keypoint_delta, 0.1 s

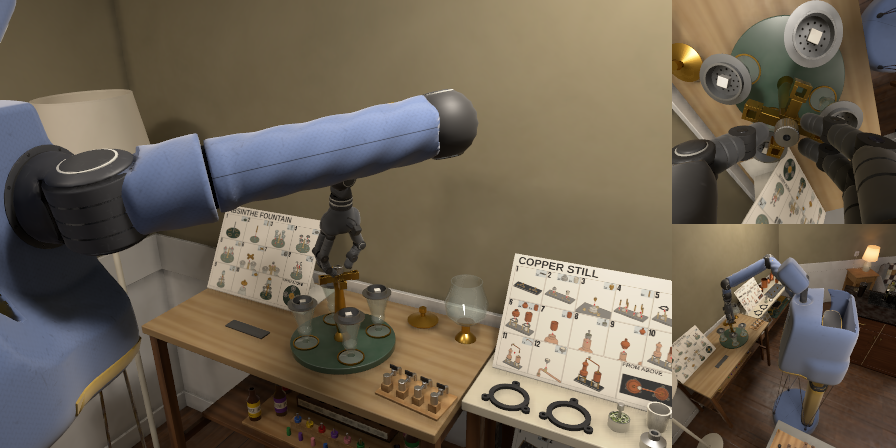R -29 643 1403, -8 99 14, -87 0 -48, 33, tips 0 -28 176, 15 27 178, -15 27 178. Base. Camera 891, -2 35 94, 100 6 0

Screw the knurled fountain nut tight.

R501499502501501503498501490t500500500i500500500m500500500 B500500500
